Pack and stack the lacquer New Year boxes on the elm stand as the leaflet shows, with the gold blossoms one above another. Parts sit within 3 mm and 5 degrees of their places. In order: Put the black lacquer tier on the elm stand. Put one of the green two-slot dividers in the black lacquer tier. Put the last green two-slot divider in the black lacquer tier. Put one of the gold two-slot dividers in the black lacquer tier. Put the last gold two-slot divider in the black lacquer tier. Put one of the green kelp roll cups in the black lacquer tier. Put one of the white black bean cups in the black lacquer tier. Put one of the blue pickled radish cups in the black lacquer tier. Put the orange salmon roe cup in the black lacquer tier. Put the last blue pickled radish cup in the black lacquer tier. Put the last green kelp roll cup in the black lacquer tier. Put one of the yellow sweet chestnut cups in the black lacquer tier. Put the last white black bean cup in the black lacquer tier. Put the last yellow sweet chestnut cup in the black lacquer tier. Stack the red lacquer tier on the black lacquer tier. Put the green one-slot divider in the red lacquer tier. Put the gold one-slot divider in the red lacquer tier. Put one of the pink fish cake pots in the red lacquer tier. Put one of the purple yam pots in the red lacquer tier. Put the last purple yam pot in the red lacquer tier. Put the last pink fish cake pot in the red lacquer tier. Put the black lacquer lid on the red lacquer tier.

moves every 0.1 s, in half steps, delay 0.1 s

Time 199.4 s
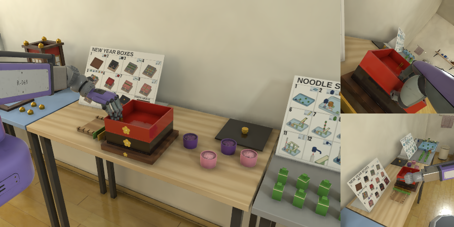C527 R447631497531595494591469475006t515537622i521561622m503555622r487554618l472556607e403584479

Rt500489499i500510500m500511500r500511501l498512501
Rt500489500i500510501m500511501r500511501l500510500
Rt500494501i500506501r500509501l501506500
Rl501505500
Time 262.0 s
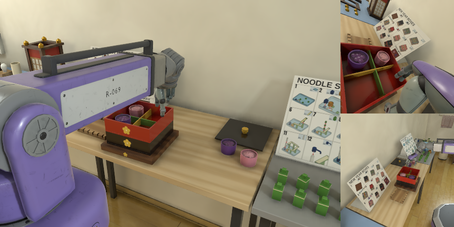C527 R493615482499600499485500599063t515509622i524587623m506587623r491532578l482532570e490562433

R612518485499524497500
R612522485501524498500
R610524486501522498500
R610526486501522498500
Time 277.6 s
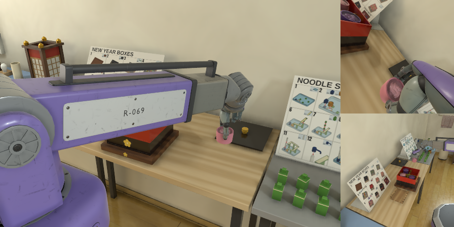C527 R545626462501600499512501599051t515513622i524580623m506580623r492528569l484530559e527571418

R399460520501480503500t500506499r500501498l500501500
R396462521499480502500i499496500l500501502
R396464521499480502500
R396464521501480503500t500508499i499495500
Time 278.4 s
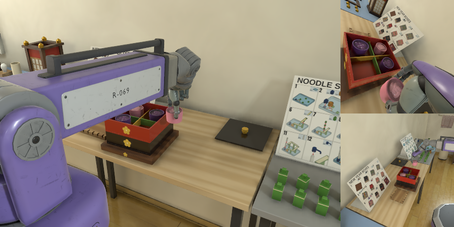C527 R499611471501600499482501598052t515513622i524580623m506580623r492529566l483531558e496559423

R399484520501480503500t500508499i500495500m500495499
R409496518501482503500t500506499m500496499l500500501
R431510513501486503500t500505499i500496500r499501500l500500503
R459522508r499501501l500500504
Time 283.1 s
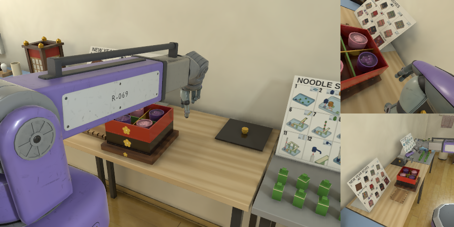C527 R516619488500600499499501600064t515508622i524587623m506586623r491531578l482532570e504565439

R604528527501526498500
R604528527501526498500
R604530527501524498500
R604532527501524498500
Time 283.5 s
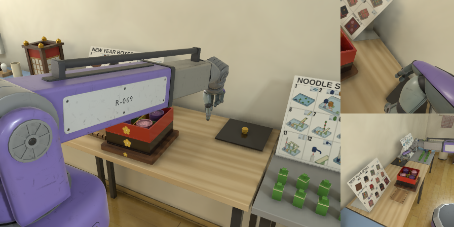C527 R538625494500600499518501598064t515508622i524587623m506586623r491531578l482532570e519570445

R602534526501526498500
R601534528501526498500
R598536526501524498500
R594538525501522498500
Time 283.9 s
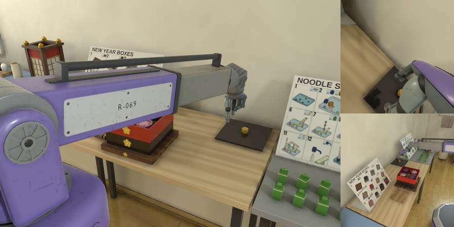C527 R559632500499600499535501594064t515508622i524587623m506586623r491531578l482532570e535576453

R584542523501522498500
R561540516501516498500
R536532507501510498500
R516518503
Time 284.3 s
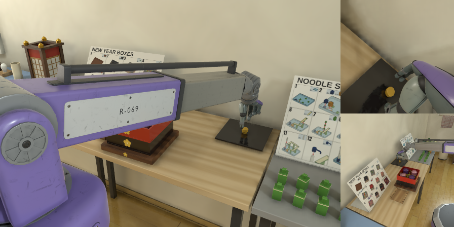C527 R574641504499600499546502589064t515508622i524587623m506586623r491531578l482532570e548584460

hold
R498502499
hold
hold
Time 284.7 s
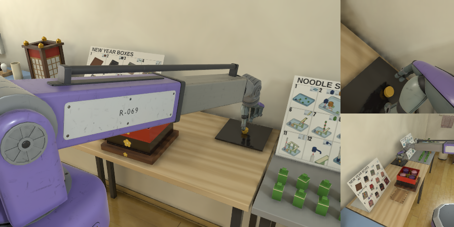C527 R576643505500600499548501588064t515508622i524587623m506586623r491531578l482532570e549586460

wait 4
R498496499
hold
hold
hold
R499500497t500504500i500497500m500496500
R499502497t500507500i500493500m500493500
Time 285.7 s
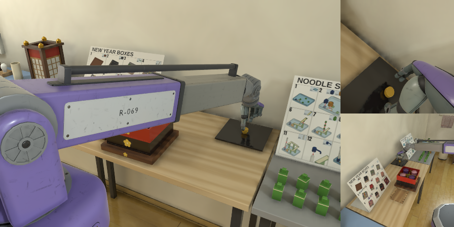C527 R575642505500600499548501588064t515508622i524587623m506586623r491531578l482532570e549586461

R499502497t500510500i500490500m500490500
R499502497t500510500i500490500m500495500
R499502497i500496500m500495500
R501504498t500497500m500499500
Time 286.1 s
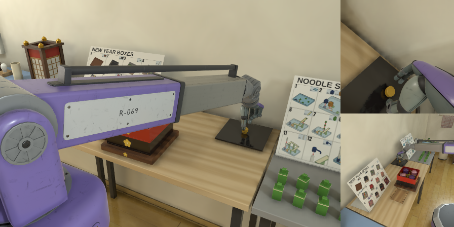C527 R575643505500600499548501588048t515516622i524579623m506578623r491531578l482532570e549587460

R501512498t500503499i500495500m500493499r500500498l501500499
R499520497t500495500i500498500m500498500r500500499l500500501
R499524497t500500499
R498524499t500501500i500501500m500501500
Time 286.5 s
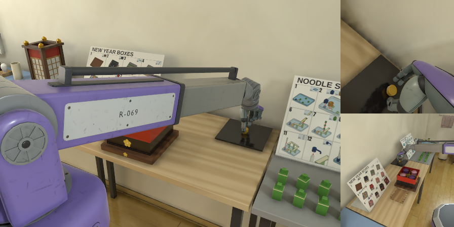C527 R575646504500600499548501588039t515519622i524574623m506573623r491531578l482532569e549590460

R498516499t500504500m500501500
hold
hold
R501496498
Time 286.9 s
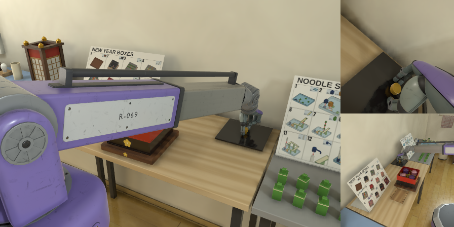C527 R575650505500600499548501588038t515521622i524574623m506574623r491531578l481532570e549593461

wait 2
Rt500503500i500495500m500497500
Rt500507500i500492500m500493500
Rt500510500i500489500m500490500
Rt500511500i500493500m500489500
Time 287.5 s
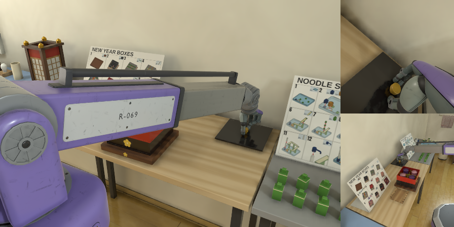C527 R575650505500600499548501588031t515524622i524570623m506571623r491531578l481532570e549593461

Rt500504500i500494499m500495500
Rt500501499i500498499m500500499
Rt501509497i499494499m500496498r500499498l501500499
Rt502517493i498491498m499492496r500499496l502499496
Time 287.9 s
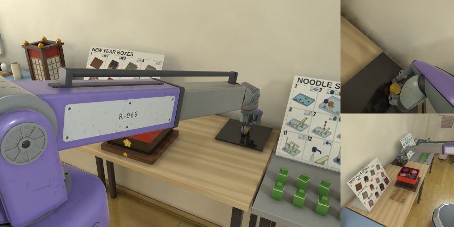C527 R575650505500600499548501588021t515529623i524564623m506565623r491531578l481532570e549593461

Rt502521492i498488497m499490496
Rr500499496l502499496
Ri498488497m500490496r500499496l502500496
Rt503520492r500499496l501500496
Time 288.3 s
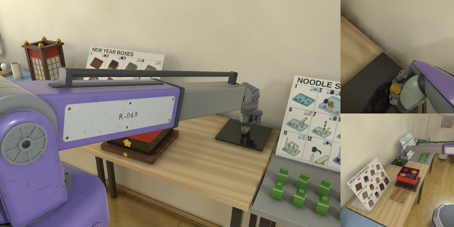C527 R575650505500600499548501588018t515531622i524564623m506564622r491530575l483531566e549593461

Rr500499496l501499496
Rr500499496l501499496
R499488497r500499496
R499472497r500499496
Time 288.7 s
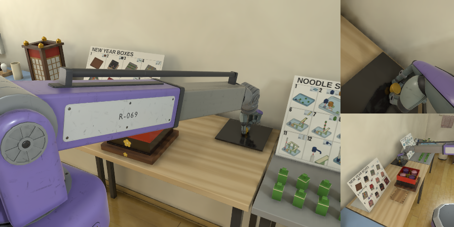C527 R575650505500600499548501588018t515531622i524564623m506563622r492529571l484530561e549593460

R496448498r500499496l500501499
R490424498
R479412497
R466410493i498487497r500500497l500501499
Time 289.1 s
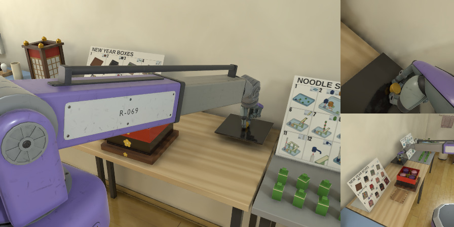C527 R575643504500600499548501588018t515531622i524564623m506563622r492528567l484530558e548585460

R450416493501498498500
R436424491
R425438490
R418446487
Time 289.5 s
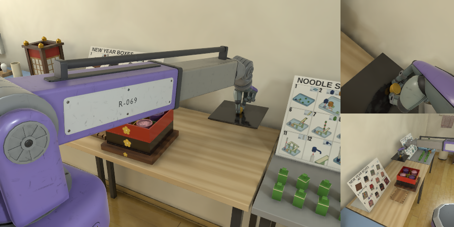C527 R567626503501600500547500588018t515530622i524563623m506563622r492528565l483531557e539570458

R414456487500498500500
R411462488501498498500
R409470488
R405474486
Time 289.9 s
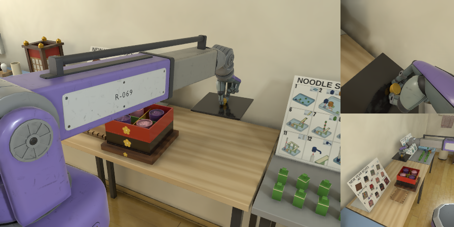C527 R550616501501600500546499589018t515530622i524563623m506563622r492528565l483531556e522562454

R405478486500498500500
R405480488
R405482486501498498500t502521492i498489497m500492497r500501498
R405484486
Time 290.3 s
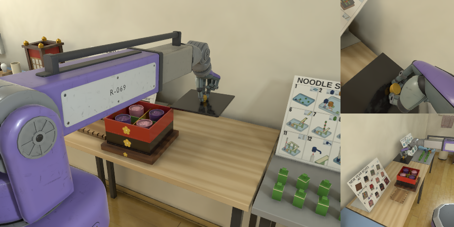C527 R528611498503600500546499589018t515530622i524563623m506563622r492528565l483531556e504559450

R404486485
R403488487502498501500
R403490487
R405492486500498500500
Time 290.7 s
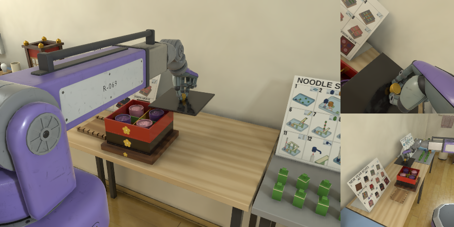C527 R508608496504600501545497589018t515530622i524563623m506563622r492529564l483531556e486557446

R405494486501498498500
R405496486
R405500486
R407504487500498500500
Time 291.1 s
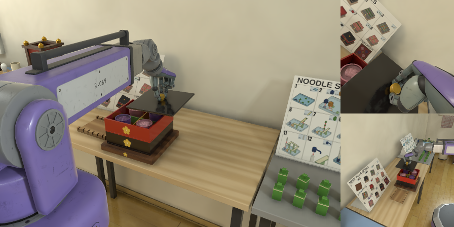C527 R488608493505600502544496590018t515530622i524563623m506563622r492529564l483531556e469557442

R423512490
R449518492
R474516495
R491508496
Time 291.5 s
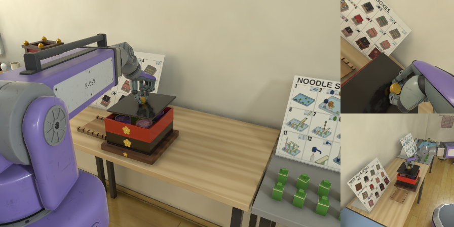C527 R473610492506600502543496590018t515530622i524563623m506563622r492529564l483531556e456559439

R499500497
hold
R501496498
hold
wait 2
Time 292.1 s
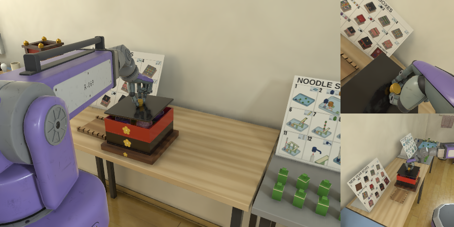C527 R470612491505600502543496590018t515530622i524563623m506563622r492529564l483531556e455560439

hold
R503496497
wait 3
R502498496503500499500
hold
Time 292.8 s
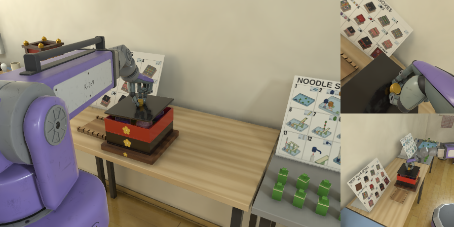C527 R471612491505600502543496590018t515530622i524563623m506563622r492529564l483531556e455560439

R502500496504500500500
R502500496504500500500
R502504496
R502508496503500499500
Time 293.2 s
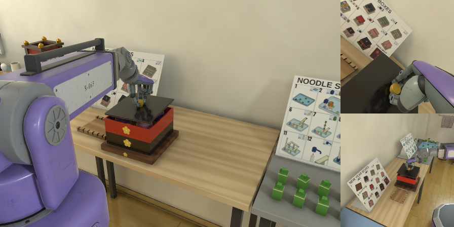C527 R471613491506600505543493590018t515530622i524563623m506563622r492529564l483531556e455561437

R502512496
R500512496
R497506497
R493502497499500502500
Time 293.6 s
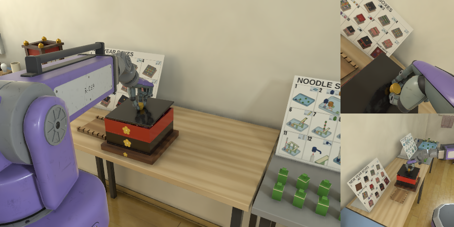C527 R471616491506600506543492590018t515530622i524563623m506563622r492529564l483531556e455564437

R495504496499498506500
R501506498499498508500
R505506498497500507500
R504504500495500506500t503519493i498487497m499490496
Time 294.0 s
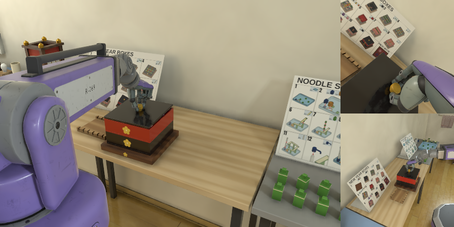C527 R470617491502600504543495590018t515531621i524564623m506564623r492529564l483531556e456565437

R504502500496500505500
R503502499495500502500
R503500499
R502498501497500501500
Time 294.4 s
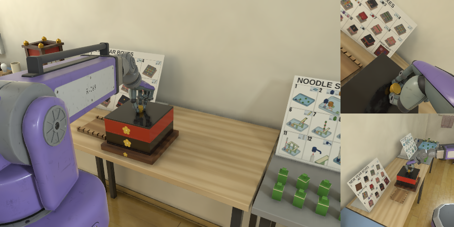C527 R470618491500600501543499590018t515530622i524563623m505563622r492529564l483531556e457565439

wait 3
R501500498t501511497i499494499m500496499
Rt500499500i500499500m500499500r500500501
Ri500501500m500501500r500500501
Rr500500499
Rt500500499i500501500m500501500r500500499
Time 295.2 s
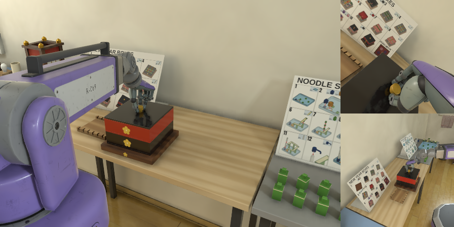C527 R470618491499600500543500590020t515528622i524563623m505563623r492529565l483531556e458564440

Rt500499500i500501500m500501500
Rt500495500i500507500m500505500r500500501
Rt501492500i500512499m500510500r500500504l499501504
Rt501494500i500509499r499502509l499500505
Rt500497500i500504499m501505500l500500507
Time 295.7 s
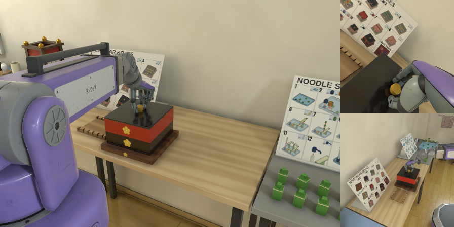C527 R470619491499600500543500590035t515522622i524573623m505571623r492528567l482532559e458565440

Rr499502508l500500510
hold
R503490499t500501500r500501503l500501502
R501474498r500501501l500501502
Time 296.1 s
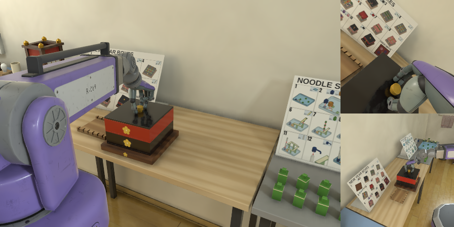C527 R470619491499600500543500590039t515520622i524574622m506574623r491531577l482532568e458565440

R501456498l500501502
R501442498l500500503
R502430496
R501422498
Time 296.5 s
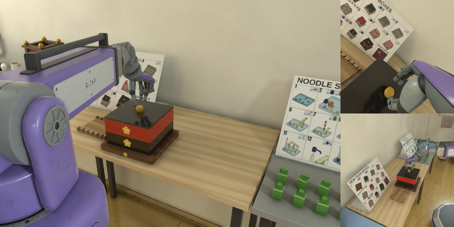C527 R470609491499600500543500590038t515521622i524574622m506574623r491532578l482532570e458558440

R503428499
R503444499
R501466498
R501484498
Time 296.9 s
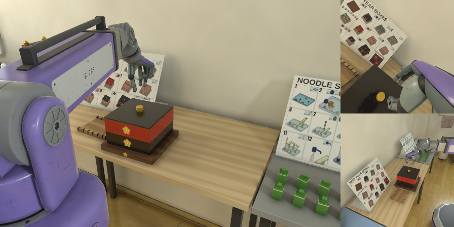C527 R470597491499600500543500590038t515521622i524574622m506574623r491532578l482532570e458547440

hold
hold
hold
hold
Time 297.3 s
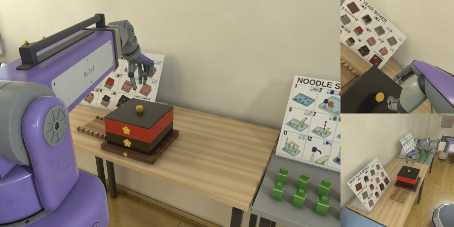C527 R470595491499600500543500590038t515521622i524574622m506574623r491532578l482532570e458545440

hold
hold
hold
hold
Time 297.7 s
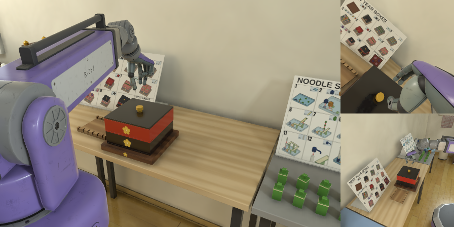C527 R470595491499600500543500590038t515521622i524574622m506574623r491532578l482532570e458545440

done
